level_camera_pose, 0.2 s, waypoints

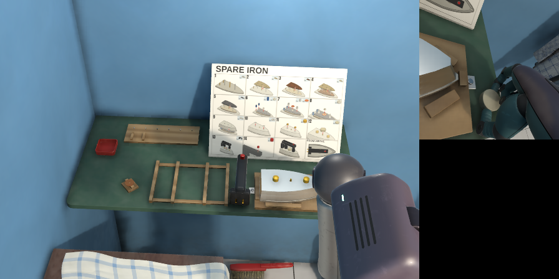R 418 1168 992, 3 100 4, 57 -5 82, 18, tips 17 25 106, 17 70 108, 6 45 63, -10 43 56, -22 42 51. Base. Camera 2014, 0 67 74, 100 0 0
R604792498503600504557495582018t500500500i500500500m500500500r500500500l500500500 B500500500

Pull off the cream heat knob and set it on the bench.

R604792498503600504557495582021t500496500i500503500r500499500l501500500
